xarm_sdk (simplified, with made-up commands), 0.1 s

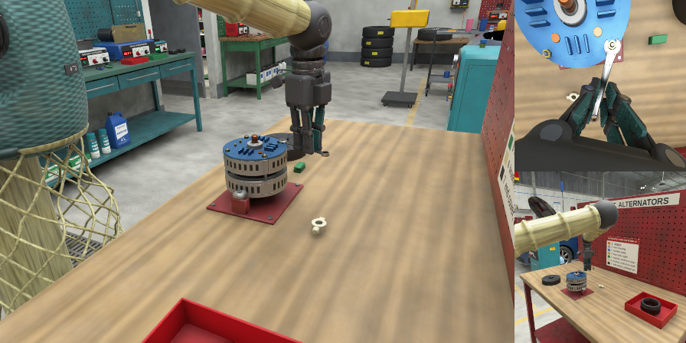R 833 -227 151, 2 1 -100, 71 71 2, 12. Camera 802 -955 424, -10 90 -42, 100 9 -4
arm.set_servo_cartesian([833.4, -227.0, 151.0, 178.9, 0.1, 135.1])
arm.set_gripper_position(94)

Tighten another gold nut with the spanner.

arm.set_servo_cartesian([832.9, -228.9, 151.6, 179.0, 0.1, 135.7])
arm.set_gripper_position(3)
